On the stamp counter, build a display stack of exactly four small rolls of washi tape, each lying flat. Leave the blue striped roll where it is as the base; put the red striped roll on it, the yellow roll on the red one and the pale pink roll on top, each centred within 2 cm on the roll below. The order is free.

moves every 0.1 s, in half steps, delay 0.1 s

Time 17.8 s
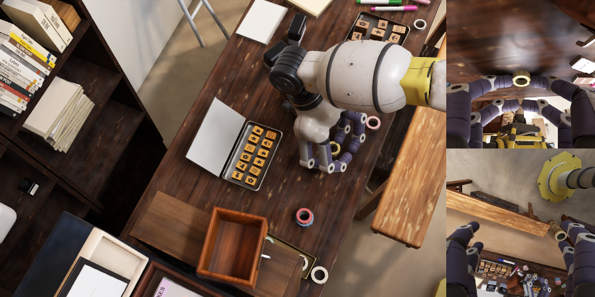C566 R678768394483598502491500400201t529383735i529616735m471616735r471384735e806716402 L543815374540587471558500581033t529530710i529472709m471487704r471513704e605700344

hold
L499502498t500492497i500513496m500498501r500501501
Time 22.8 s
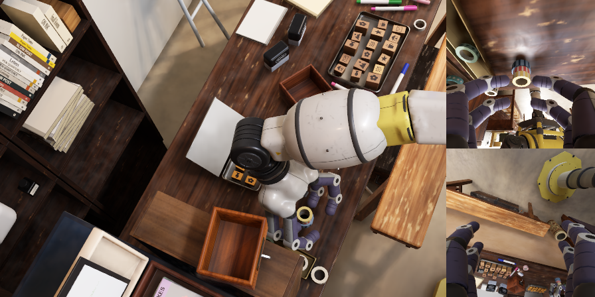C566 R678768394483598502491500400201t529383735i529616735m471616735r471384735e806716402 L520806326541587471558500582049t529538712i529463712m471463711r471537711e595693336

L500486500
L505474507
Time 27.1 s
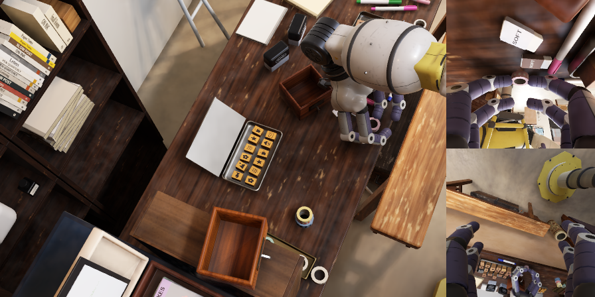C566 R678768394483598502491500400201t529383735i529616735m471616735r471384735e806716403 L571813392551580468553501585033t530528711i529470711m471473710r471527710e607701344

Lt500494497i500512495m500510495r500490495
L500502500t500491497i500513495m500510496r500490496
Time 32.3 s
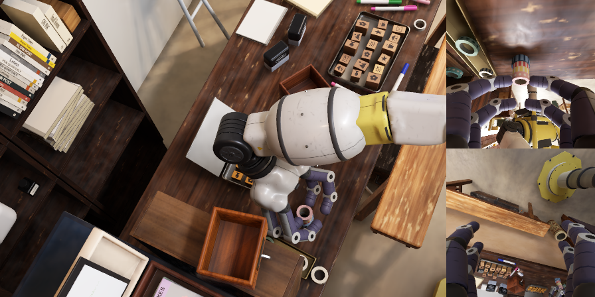C566 R678768394483598502491500400201t529383735i529616735m471616735r471384735e806716403 L520801327551580468553500584035t530531711i529470711m471477708r471523708e587696337

Lt500507501i500493501m500487502r500513503
Lt500503500i500497500m500490502
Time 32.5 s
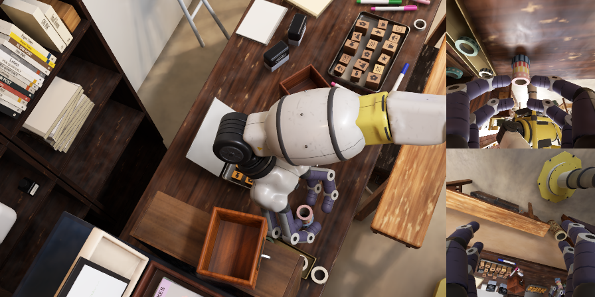C566 R678768394483598502491500400201t529383735i529616735m471616735r471384735e806716403 L520801327551579467553500584050t530538713i529462714m471467710r471533710e587696337

hold
Lm500498501
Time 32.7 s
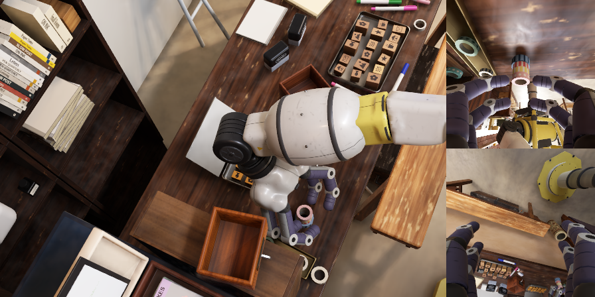C566 R678768394483598502491500400201t529383735i529616735m471616735r471384735e806716403 L520801327551579467553500584050t530538712i529463712m471464711r471536711e587696337

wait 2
L500490500e499490492
L500476500e501484487
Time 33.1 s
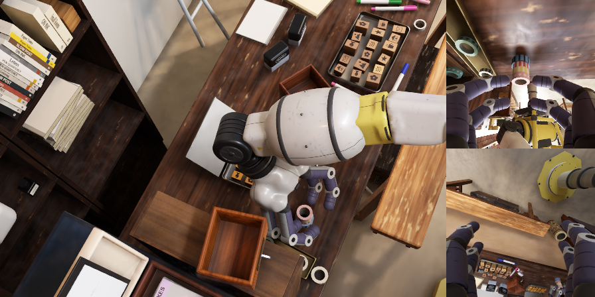C566 R678768394483598502491500400201t529383735i529616735m471616735r471384735e806716403 L520801327551579467553500585049t530538712i529463712m471463711r471536711e587696337

L496452501e502480484
L491432506e502478482
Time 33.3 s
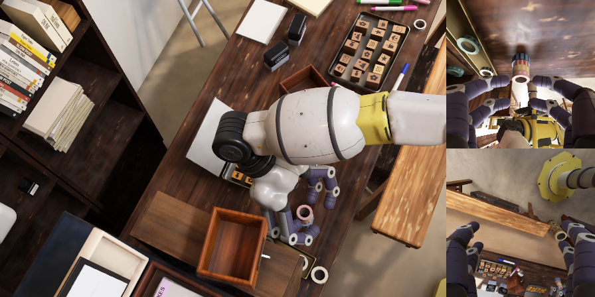C566 R678768394483598502491500400201t529383735i529616735m471616735r471384735e806716403 L520799327551579467553500584049t530538712i529463712m471463711r471536711e587694335

L481412512e494476479
L474406517e483482479
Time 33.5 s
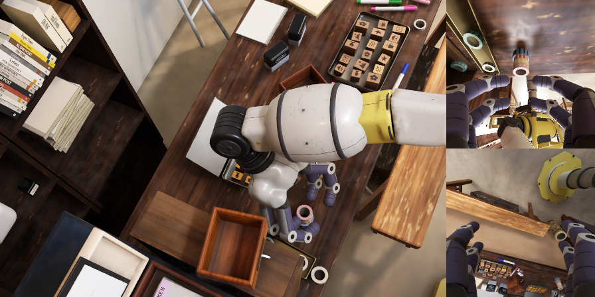C566 R678768394483598502491500400201t529383735i529616735m471616735r471384735e806716403 L519792327551580467554500584049t530538712i529463712m471463711r471536711e587692334

L472414517e477486479
L474434515e472494483
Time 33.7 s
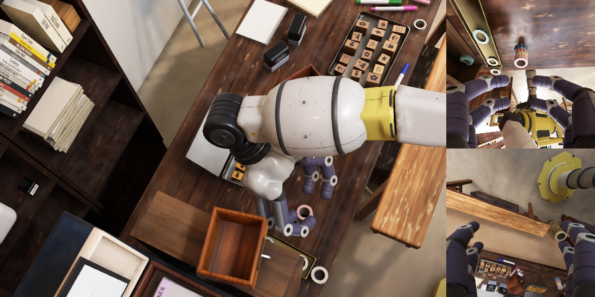C566 R678768394483598502491500400201t529383735i529616735m471616735r471384735e806716403 L515779330550580468554501584049t530538712i529463712m471463711r471536711e585689330

L479452513e474498489
L486470508e480500493
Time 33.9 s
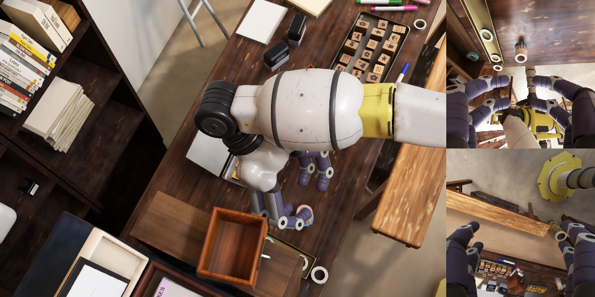C566 R678768394483598502491500400201t529383735i529616735m471616735r471384735e806716402 L513773331550580467554501584049t530538712i529463712m471463711r471536711e584688329

L493484505
L496494501
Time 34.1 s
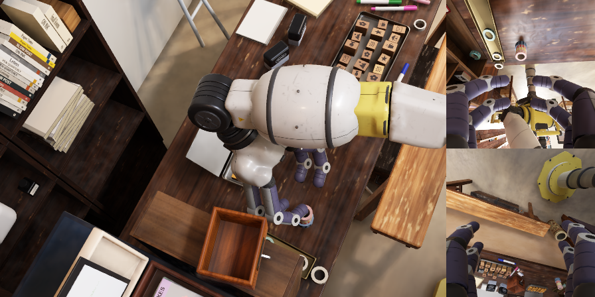C566 R678768394483598502491500400201t529383735i529616735m471616735r471384735e806716402 L512770332550580467554501584049t530538712i529463712m471463711r471536711e582688329

hold
hold
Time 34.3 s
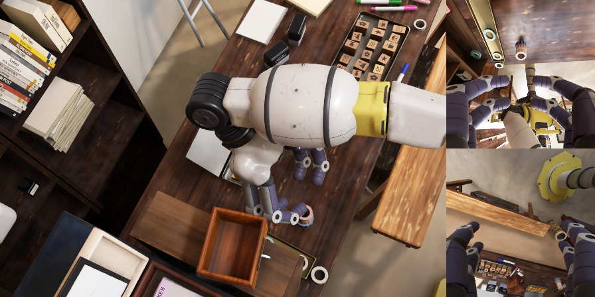C566 R678768394483598502491500400201t529383735i529616735m471616735r471384735e806716403 L511769332551580467554500584049t530538712i529463712m471463711r471536711e581688328

hold
hold
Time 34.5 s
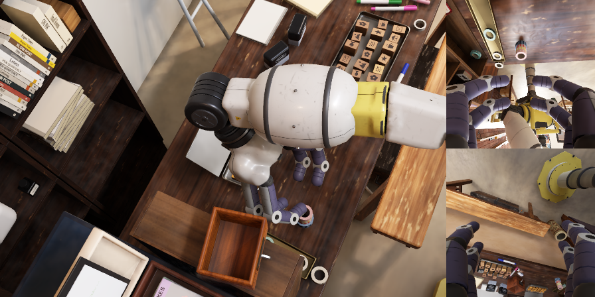C566 R678768394483598502491500400201t529383735i529616735m471616735r471384735e806716403 L511769332551579467553500585049t530538712i529463712m471463711r471536711e581688328

hold
hold
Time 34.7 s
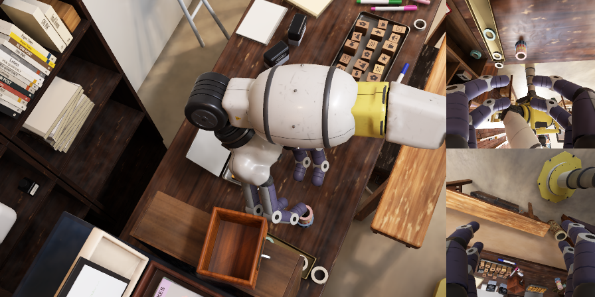C566 R678768394483598502491500400201t529383735i529616735m471616735r471384735e806716403 L511769332551579467553500584049t530538712i529463712m471463711r471536711e581688328

hold
hold
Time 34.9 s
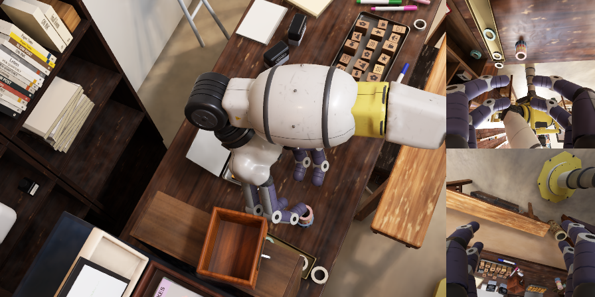C566 R678768394483598502491500400201t529383735i529616735m471616735r471384735e806716403 L511769332551579467553500584049t530538712i529463712m471463711r471536711e581688328

hold
hold
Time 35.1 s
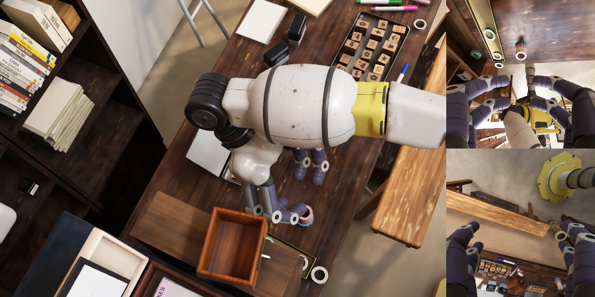C566 R678768394483598502491500400201t529383735i529616735m471616735r471384735e806716403 L511769332551579467553500584049t530538712i529463712m471463711r471536711e581688328

done
